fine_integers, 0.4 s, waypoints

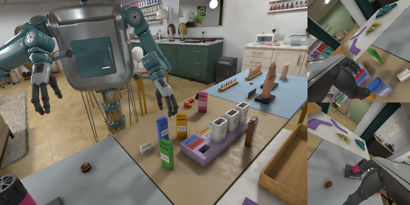R 462 -97 1100, 0 0 -100, 100 0 0, 96, tips 15 -12 123, 21 106 124, 4 106 125. L 421 311 974, 0 0 -100, -90 -44 0, 55, tips 15 -12 125, 21 -82 125, 4 -82 125. Base. Camera 1006 219 1316, -89 7 -45, 12 99 -10
46230,-9730,110039,-22212,-22212,17,9600,1502,-1200,12308,2122,10561,12426,404,10631,12533,42125,31128,97435,26633,-16646,38,5495,1487,-1187,12457,2138,-8156,12532,375,-8207,12532,0,0,0

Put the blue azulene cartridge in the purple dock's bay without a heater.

46230,-9721,110041,-22211,-22213,11,9600,1500,-1198,12309,2123,10560,12426,403,10630,12534,41398,29102,97530,26552,-16759,28,5531,1497,-1161,12457,2135,-8177,12533,379,-8215,12527,-19,11,1
